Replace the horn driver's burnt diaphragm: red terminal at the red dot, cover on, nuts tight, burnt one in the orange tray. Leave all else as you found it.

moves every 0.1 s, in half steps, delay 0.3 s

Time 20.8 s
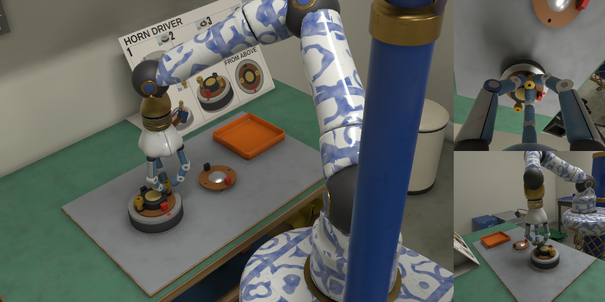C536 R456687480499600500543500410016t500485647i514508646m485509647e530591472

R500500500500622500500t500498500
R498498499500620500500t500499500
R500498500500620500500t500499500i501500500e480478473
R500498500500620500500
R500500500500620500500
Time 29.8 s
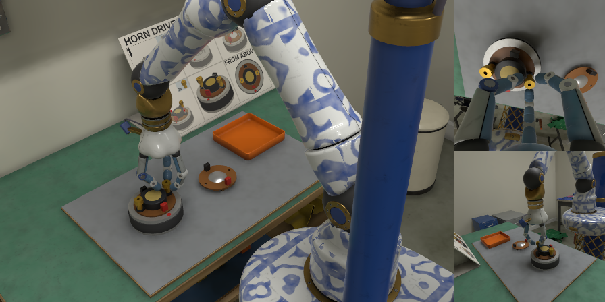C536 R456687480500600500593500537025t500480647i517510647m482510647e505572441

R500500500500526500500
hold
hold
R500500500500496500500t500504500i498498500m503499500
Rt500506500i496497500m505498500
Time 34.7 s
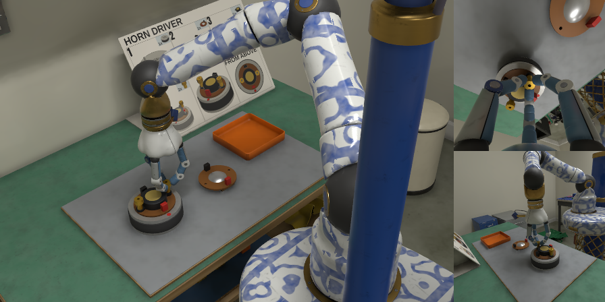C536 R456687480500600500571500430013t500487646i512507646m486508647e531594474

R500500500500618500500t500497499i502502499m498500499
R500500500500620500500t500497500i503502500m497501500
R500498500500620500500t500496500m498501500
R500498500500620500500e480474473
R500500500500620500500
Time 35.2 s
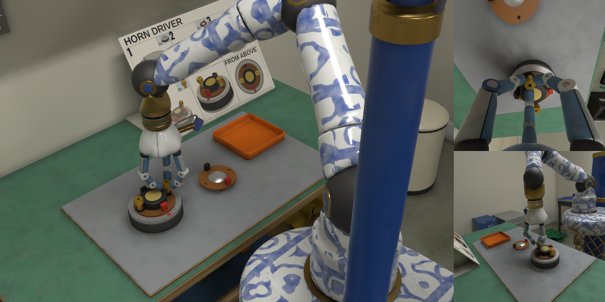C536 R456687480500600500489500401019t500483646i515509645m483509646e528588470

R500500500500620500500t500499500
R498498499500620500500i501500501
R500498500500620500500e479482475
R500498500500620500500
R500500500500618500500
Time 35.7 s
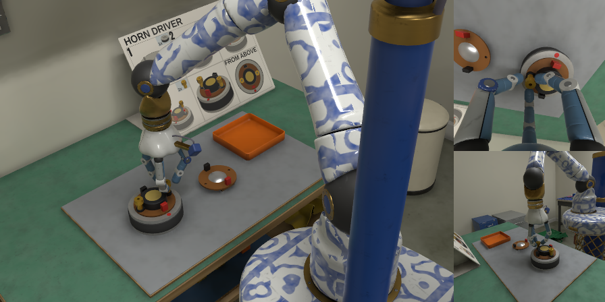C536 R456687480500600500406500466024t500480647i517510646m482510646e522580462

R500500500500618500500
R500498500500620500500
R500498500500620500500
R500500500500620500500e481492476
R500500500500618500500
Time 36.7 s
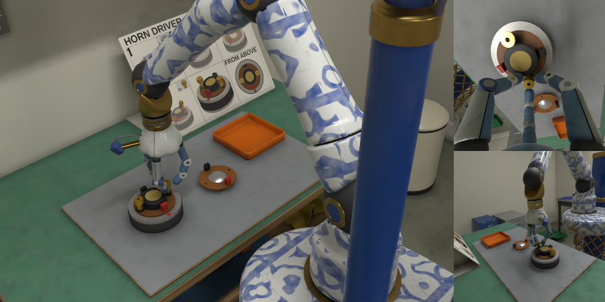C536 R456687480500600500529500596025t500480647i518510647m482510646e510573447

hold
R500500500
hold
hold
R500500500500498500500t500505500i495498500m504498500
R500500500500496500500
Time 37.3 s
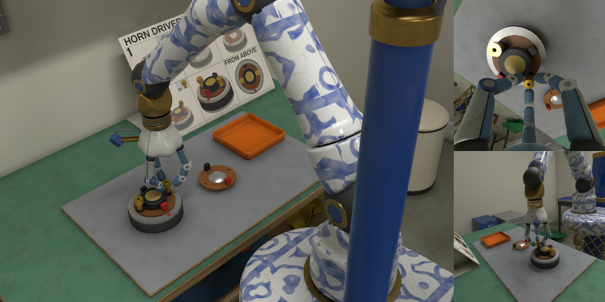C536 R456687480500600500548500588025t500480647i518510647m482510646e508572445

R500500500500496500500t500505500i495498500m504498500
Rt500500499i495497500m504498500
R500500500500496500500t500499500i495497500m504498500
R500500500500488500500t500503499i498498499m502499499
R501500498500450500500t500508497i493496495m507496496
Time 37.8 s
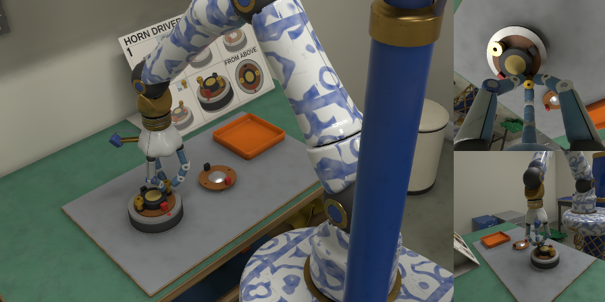C536 R456687480500600500546500589017t500483647i513508647m485508647e508572445

R501500498500406500500t500510496i490494493m510494494e521506525
R502500501500384500500i489493493m511495494
R502498501500382500500i489491493m512494494
R502498501500382500500t500510495i488490492m512494493
R502498501500380500500i487490492m512493493
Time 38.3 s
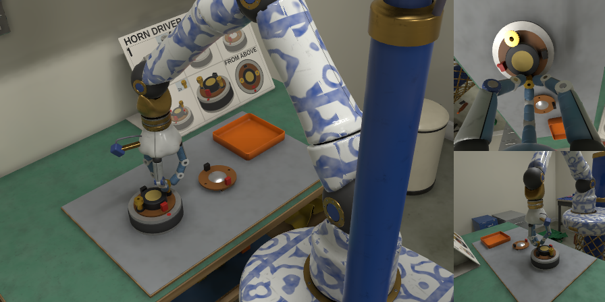C536 R456687480500600500500500600013t500485646i511508646m487507646e510573447

R502498501500380500500e526514532
R502498501500382500500m512494493
R502498501500382500500
R502498501500380500500
R503498502500380500500e526524532
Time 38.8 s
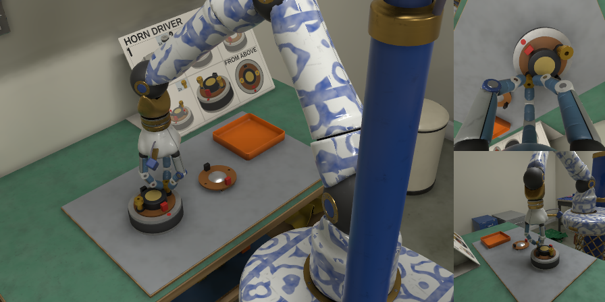C536 R455687480500600500411500545013t500485646i511508646m488507646e516576455

R503498502500382500500
R503498502500382500500
R500498503500382500500
R500498503500380500500
R500498503500380500500e522532531
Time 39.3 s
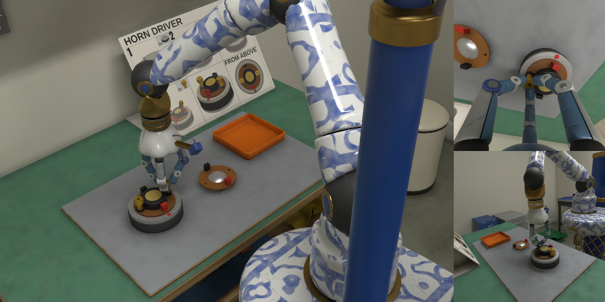C536 R456687479500600500419500441013t500486646i511508647m488508646e523581463

R502500501500382500500
R502502501500382500500
R502502501500380500500
R499500502500388500500e515534523
R500496503500430500500
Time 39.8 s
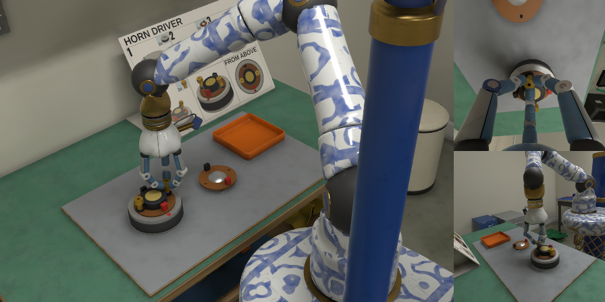C536 R456687480500600500515500401013t500486646i511508647m488509646e529588470

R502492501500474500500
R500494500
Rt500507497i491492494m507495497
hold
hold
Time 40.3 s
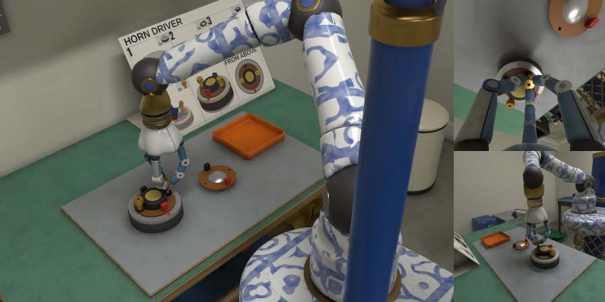C536 R456686480500600500572500431013t500485646i511508646m488508645e532594474

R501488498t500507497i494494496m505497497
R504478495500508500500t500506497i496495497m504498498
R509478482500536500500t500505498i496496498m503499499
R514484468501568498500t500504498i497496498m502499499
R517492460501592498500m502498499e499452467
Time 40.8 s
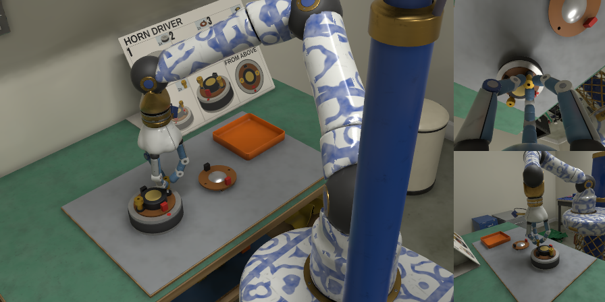C536 R456684480500600500572500430013t500485646i511508646m487508646e532594474

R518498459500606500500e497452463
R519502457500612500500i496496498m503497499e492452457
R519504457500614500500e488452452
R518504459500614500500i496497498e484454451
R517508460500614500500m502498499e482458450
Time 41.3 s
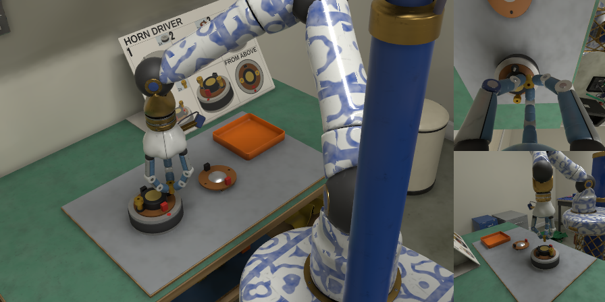C536 R460682471500600500506500400014t500484646i512508647m487509646e532583467

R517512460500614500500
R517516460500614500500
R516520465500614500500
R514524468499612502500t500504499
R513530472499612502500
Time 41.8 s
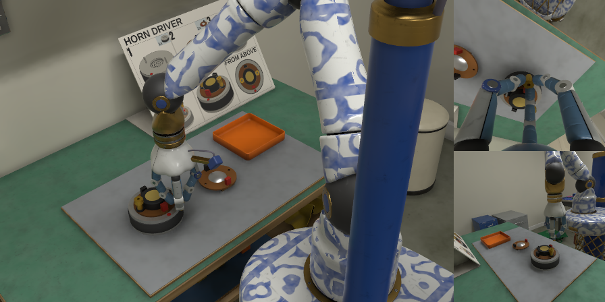C536 R464684460500600501416501446014t500484646i512508647m487509647e528571453

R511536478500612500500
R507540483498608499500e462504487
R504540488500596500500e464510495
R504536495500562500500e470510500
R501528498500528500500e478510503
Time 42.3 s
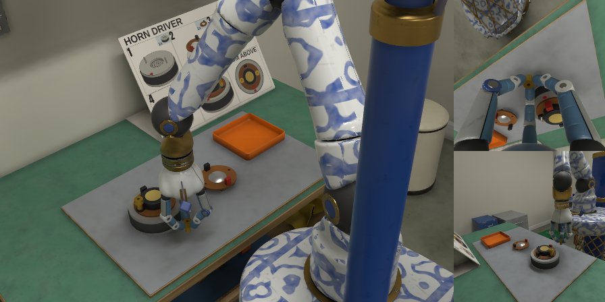C536 R468693452500600500411500545014t500484647i512508647m487509647e519566442

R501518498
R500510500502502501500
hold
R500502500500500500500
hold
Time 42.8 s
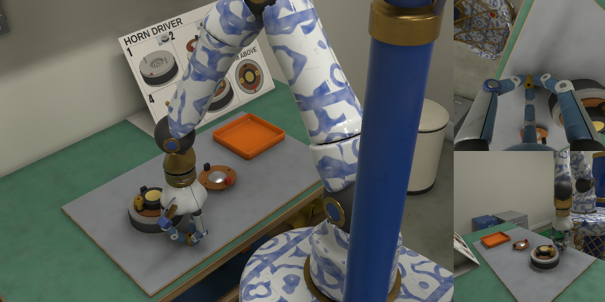C536 R468700451500600500435501576014t500485647i512508647m487509647e512569443

Ri497498499m502497499
Rt500503499i498498499m502498499
R500500500500500500500t500501500i499499500m501499500
R500500500500502500500t500499500i501500500m499500500
Rt500499500m499501500
R500498500500502500500t500498500i502501500m498501500
R500488500500500500500t500497500i502501500m498501500
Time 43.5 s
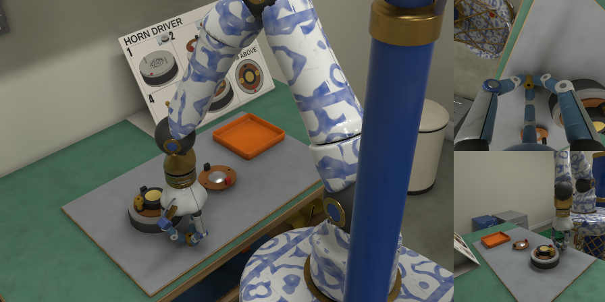C536 R468700451500600500435500576015t500484647i512508647m487509647e511569442

R500474500500498500500t500495500i505503500m496502500
R500462500500508500500t500497500i505502500
R498456503500526500500m497501500
R490450507500564500500
R482444511500600500500
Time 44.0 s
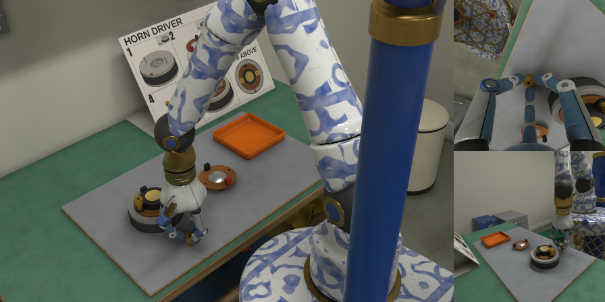C536 R468698451500600500436500577021t500480647i515510647m484510647e513568441

R471448516500616500500m500499500
R461456523500620500500e489496482
R454466528500622500500e480504493
R452474532500622500500
R446484532500620500500
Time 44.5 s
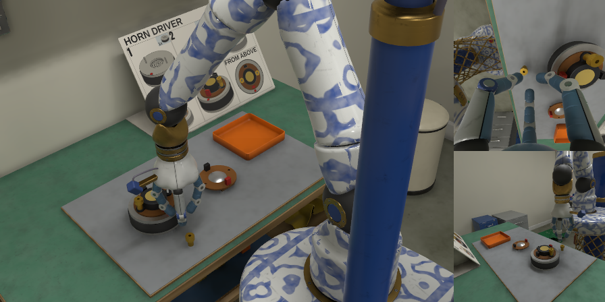C536 R465685453500600500496500600027t500479647i518511647m481511647e516562432

R445490534500620500500
R446494532500618500500
R450498530502610501500
R459506525503576500500
R473510517503542500500
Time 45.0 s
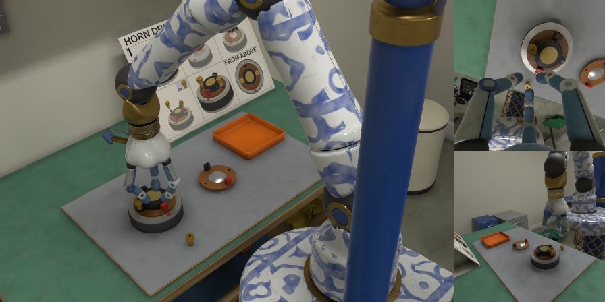C536 R451678462500600499588500547027t500479647i519511647m482510647e508565431

R484510511502516501500
R494506505
R499504502500500500500
hold
hold
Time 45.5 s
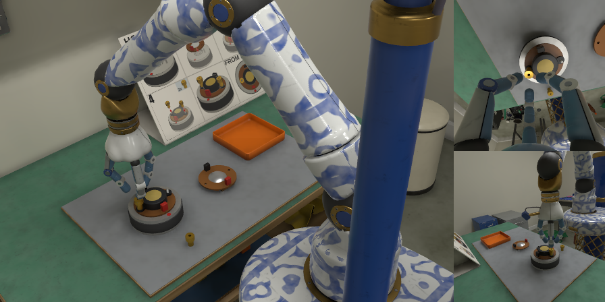C536 R442680467500600500599500488027t500479647i519511647m482510647e499570432

hold
R503506500
R501512498
R501520498
R500526500
R500524500
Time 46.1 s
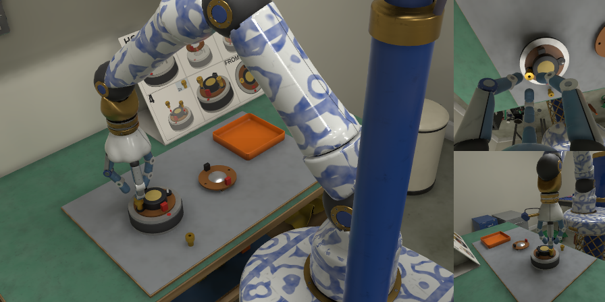C536 R442681468500600500599500488027t500479647i519511647m482510647e498571432

R500518500
R500510500
hold
hold
hold
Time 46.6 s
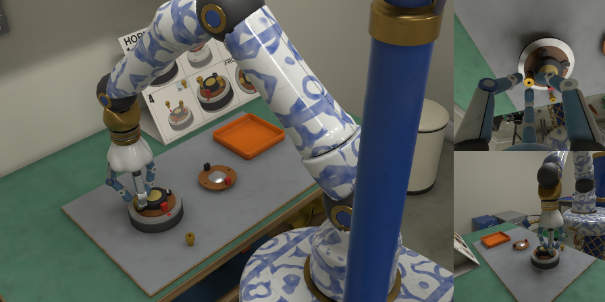C536 R442686467500600500599500488027t500479647i519511647m482510647e496573434

Rt500506500i495497500m505497500
R500498500500498500500
R500498500500496500500t500506500i495497500m505497500
Rt500506499i495497499m505497499
R502500501500496500500t500501499i495497499m501500499
R502500501500488500500t500503499i498498499m503499499e507500510
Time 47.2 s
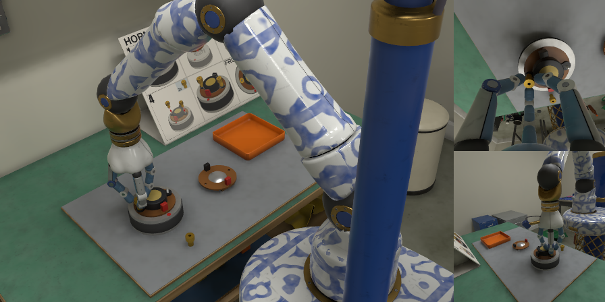C536 R442687467500600500599500489018t500483647i515509647m485508647e496573434

R503500500500450500500t500507497i494496496m508496496
R501500498499406502500t500512495i489494494m513493494
R500500500499384502500t500513494i488493493m514493492
R502500501500380500500t500513494i487492493m515492492
R502500501500380500500
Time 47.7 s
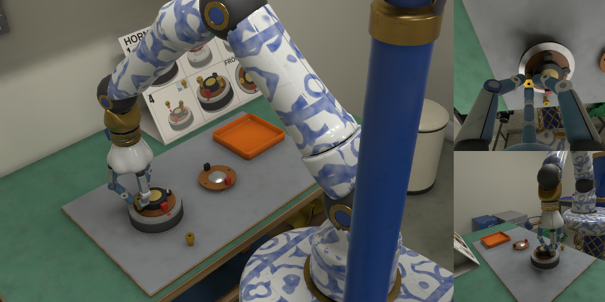C536 R442687467500600500599500515014t500484647i512507647m486507647e497573436

R502500501500380500500e522508534
R502500501500380500500
R502500501500380500500
R502500501498382499500
R502500501498380499500
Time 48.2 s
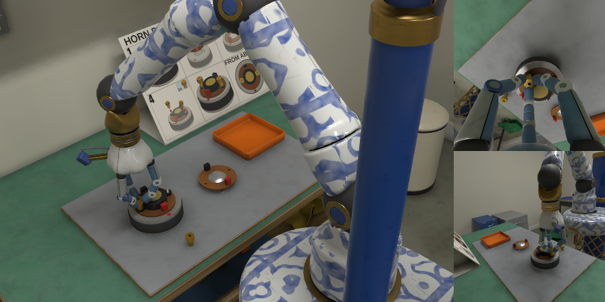C536 R442687467500600500530500595013t500485647i512507646m487506646e502574443

R502500501499380502500e523514537
R502500501499380502500
R500500503500382500500
R502500501500380500500i487491492m514494493
R502500501500380500500e519524534
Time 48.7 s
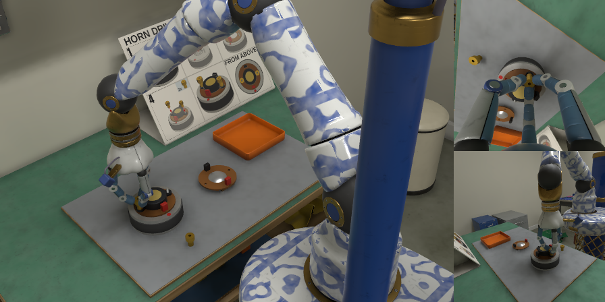C536 R442687467500600500428500570013t500486647i512508647m487506646e507577451

R502500501498380499500
R502500501500382500500
R500500500500382500500i487489491m514494492
R500500500500380500500e515528533
R502500501500380500500
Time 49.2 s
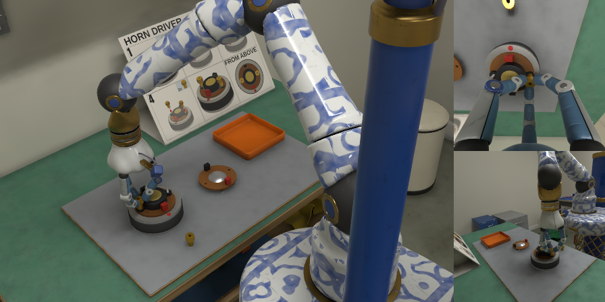C536 R442687467500600500406500467012t500487647i513509647m488507647e512583460

R502500501500380500500
R502500501501380498500e513532527
R502500501500380500500
R503500500500382500500
R503500500500382500500e512532524
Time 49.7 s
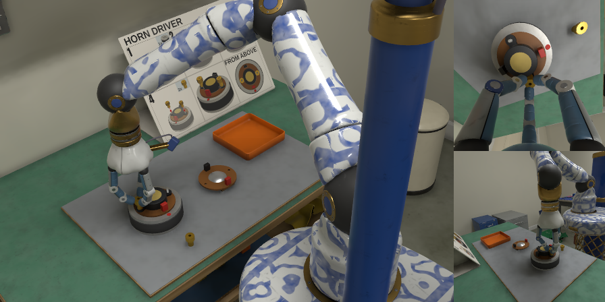C536 R442687467500600500487500401013t500487647i512509646m487507647e516590467

R502500501500388500500
R503500502500428500500i488488492m516495492
hold
hold
hold
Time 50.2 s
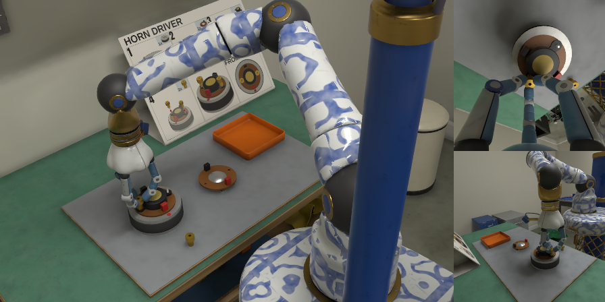C536 R441687467499600500579500439013t500487647i512509646m487507647e519598474

Rt500506497i494494496m509498496
R503500502501512498500t500501500i500500501m501500500
R503500502501552498500t500499500i501500500m499500500
R502500501500596500500t500499500i502501500m499501500e493478485
R501500498500618500500t500498499i502501499m499500499
R501500498500622500500t500497500i503502500m499500499
